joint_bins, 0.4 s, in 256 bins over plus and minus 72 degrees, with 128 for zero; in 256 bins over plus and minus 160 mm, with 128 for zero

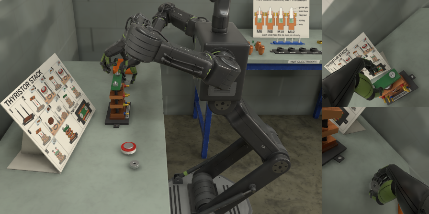R joints 101 63 -117 136 -138 71 -96, 404 -231 41, 0 -7 -100, 100 -1 0, 25, tips 15 28 123, 22 68 125, 3 67 125, -12 63 122, -28 65 109. L joints 117 22 -96 115 77 -84 92, 432 10 214, 0 1 -100, -100 3 0, 46, tips 15 -16 124, 24 -77 125, 6 -77 125, -10 -40 66, -22 -39 60. Torso joints 360. Base. Camera 290 1220 755, -3 -86 -51, -100 3 2

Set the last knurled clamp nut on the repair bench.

122 128 126 127 119 126 131 28 128 128 128 128 128 128 128 128 128 128 128 128 128 128 128 125 128 126 130 124 129 132 123 128 128 128 128 128 128 128 128 128 128 128 128 128 128 128 128 128 128 128
